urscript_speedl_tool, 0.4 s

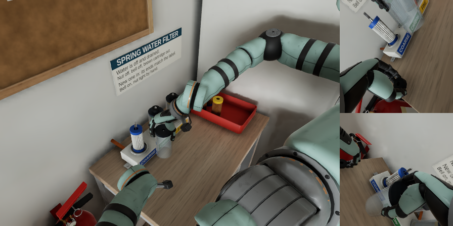R -30 530 522, 1 100 0, -94 1 35, 50, tips 13 8 105, 18 70 105, 3 71 105. L -112 632 383, 0 100 0, 43 0 -90, 21, tips 12 -22 104, 17 -56 105, 3 -55 104. Base. Camera 670, -1 64 77, 100 1 0

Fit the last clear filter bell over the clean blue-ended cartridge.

speedl(in_tool([0.001, 0.068, -0.212, 0.00, 0.00, 0.00]), a=5) # right
rq_move(144) # right
set_thumb([-0.001, -0.003, -0.001]) # right
set_index([0.000, 0.002, 0.000]) # right
set_middle([0.002, 0.003, -0.001]) # right
speedl(in_tool([0.000, 0.000, 0.000, 0.00, 0.00, 0.00]), a=5) # left
rq_move(237) # left
set_thumb([0.000, 0.000, 0.000]) # left
set_index([0.000, 0.000, 0.000]) # left
set_middle([0.000, 0.000, 0.000]) # left
set_base([0.000, 0.000, 0.000])
